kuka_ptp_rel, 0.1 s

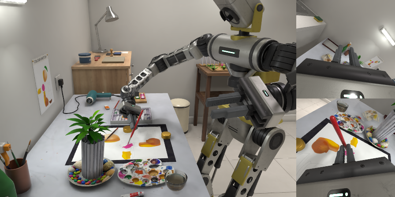R joints 49 52 -74 79 -46 49 56, 475 -165 81, 13 84 -53, 87 16 46, 8. L joints 109 101 -111 117 -102 5 -144, 497 396 386, 96 -28 -10, -20 -86 47, 22. Torso joints 425. Base. Camera 812 762 572, -38 -86 -34, -91 40 0

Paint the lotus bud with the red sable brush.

R: PTP_REL {A1 0.75, A2 -1.53, A3 0.06, A4 -2.37, A5 -0.03, A6 0.98, A7 -0.15}
R: GRIP(0.2)
